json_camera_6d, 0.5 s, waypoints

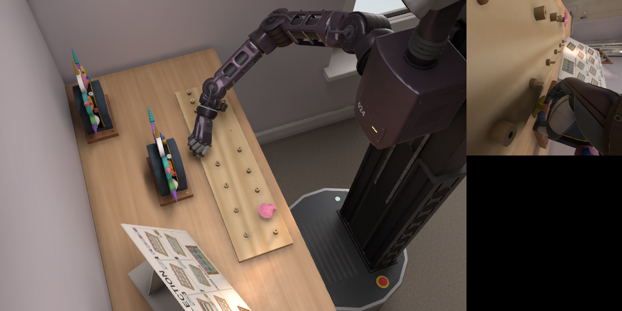R -130 -17 1432, -65 58 48, 33 79 -51, 9, tips 14 24 90, 15 55 91, 5 36 63, -8 34 55, -18 33 50. Base. Camera 1215, 0 -54 -84
{"arm": {"position": [-0.130, -0.017, 1.432], "rotation": [0.684, 0.176, 0.708, 0.329, 0.792, -0.515], "gripper": 0.009, "thumb": [0.014, 0.024, 0.090], "index": [0.015, 0.055, 0.091], "middle": [0.005, 0.036, 0.063], "ring": [-0.008, 0.034, 0.055], "little": [-0.018, 0.033, 0.050]}, "base": [0.000, 0.000, 0.000]}

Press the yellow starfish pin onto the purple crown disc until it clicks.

{"arm": {"position": [-0.130, -0.017, 1.432], "rotation": [0.684, 0.176, 0.708, 0.329, 0.792, -0.515], "gripper": 0.000, "thumb": [0.014, 0.029, 0.090], "index": [0.015, 0.046, 0.092], "middle": [0.005, 0.036, 0.063], "ring": [-0.009, 0.034, 0.056], "little": [-0.018, 0.033, 0.050]}, "base": [0.000, 0.000, 0.000]}
